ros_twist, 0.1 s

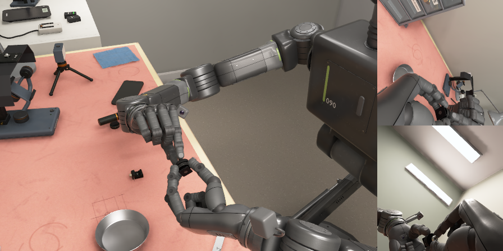R 593 97 221, 7 96 -27, -10 28 96, 0, tips 15 34 125, 16 55 126, 6 43 74, -10 41 66, -22 39 59. L 595 129 212, -8 -97 22, -84 18 51, 15, tips 14 -30 124, 23 -59 126, 6 -60 125, -10 -43 56, -22 -42 51. Camera 771 526 616, -34 -74 -58, -91 42 0

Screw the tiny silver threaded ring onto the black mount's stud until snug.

right_twist: {linear: {x: 0.000, y: 0.000, z: 0.000}, angular: {x: 0.00, y: 0.00, z: 0.00}}
right_gripper: {position: 0.000}
right_thumb: {thumb_x: 0.010, thumb_y: 0.039, thumb_z: -0.019}
right_index: {index_x: 0.013, index_y: -0.031, index_z: -0.020}
right_middle: {middle_x: 0.000, middle_y: 0.000, middle_z: 0.000}
right_ring: {ring_x: 0.000, ring_y: 0.000, ring_z: -0.010}
right_little: {little_x: 0.010, little_y: -0.010, little_z: -0.020}
left_twist: {linear: {x: 0.000, y: 0.000, z: 0.000}, angular: {x: 0.00, y: 0.00, z: 0.00}}
left_gripper: {position: 0.000}
left_thumb: {thumb_x: 0.000, thumb_y: 0.000, thumb_z: 0.000}
left_index: {index_x: 0.000, index_y: 0.000, index_z: 0.000}
left_middle: {middle_x: 0.000, middle_y: 0.000, middle_z: 0.000}
left_ring: {ring_x: 0.000, ring_y: 0.000, ring_z: 0.000}
left_little: {little_x: 0.000, little_y: 0.000, little_z: 0.000}
